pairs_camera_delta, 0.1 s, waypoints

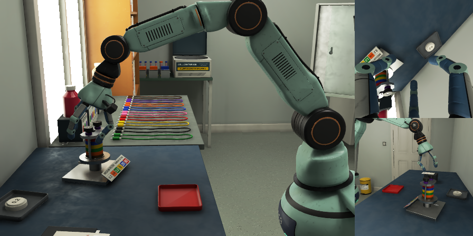R -265 41 1062, -41 89 19, -90 -36 -24, 76, tips 0 -50 147, 38 22 146, -38 22 146. Base. Camera 516, 0 -96 -26

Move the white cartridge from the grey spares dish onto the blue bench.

position x=-69 y=+36 z=-15 rotation rx=-10.4 ry=+16.0 rz=+10.0 grip=+1 thumb thumb_x=+0 thumb_y=+4 thumb_z=+0 index index_x=+3 index_y=+2 index_z=+0 middle middle_x=-3 middle_y=+2 middle_z=+0 | base forward=+1 left=+0 turn_left=+0.0
